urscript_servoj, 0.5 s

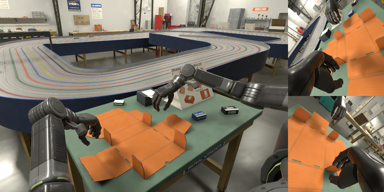R joints 63 39 -48 73 93 -69 -53, 591 -195 114, 13 12 -98, 32 93 15, 25, tips 15 27 124, 21 67 125, 4 67 126, -12 68 122, -28 70 109. L joints 56 30 -30 73 79 -79 -53, 592 181 114, 13 -12 -98, -31 94 -15, 26, tips 15 -26 124, 21 -67 126, 4 -67 125, -12 -68 122, -28 -70 109. Torso joints 277. Base. Camera 64 376 534, 69 -59 -42, -65 -76 1
servoj([1.1077, 0.6773, -0.8431, 1.2698, 1.6256, -1.2006, -0.9204]) # right
rq_move(188) # right
set_thumb([0.015, 0.027, 0.124]) # right
set_index([0.021, 0.067, 0.125]) # right
set_middle([0.004, 0.067, 0.126]) # right
set_ring([-0.012, 0.068, 0.122]) # right
set_little([-0.028, 0.070, 0.109]) # right
servoj([0.9820, 0.5187, -0.5267, 1.2668, 1.3775, -1.3844, -0.9254]) # left
rq_move(185) # left
set_thumb([0.015, -0.026, 0.124]) # left
set_index([0.021, -0.067, 0.126]) # left
set_middle([0.004, -0.067, 0.125]) # left
set_ring([-0.012, -0.068, 0.122]) # left
set_little([-0.028, -0.070, 0.109]) # left
set_torso([0.277])
set_base([0.000, 0.000, 0.0000])

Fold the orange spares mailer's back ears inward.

servoj([1.2897, 0.4268, -0.9822, 0.9793, 1.5398, -1.3168, -1.1493]) # right
set_thumb([0.015, 0.027, 0.125]) # right
servoj([1.1883, 0.3126, -0.6887, 0.9717, 1.2822, -1.4497, -1.1634]) # left
set_thumb([0.015, -0.026, 0.125]) # left
set_base([0.000, 0.000, -0.0004])
